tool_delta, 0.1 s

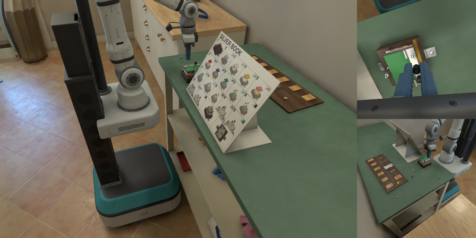R 43 553 1132, 2 100 0, -11 0 99, 11. Base. Camera 1506, 0 64 77, 100 1 0

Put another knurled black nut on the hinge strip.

R506494507501501494489
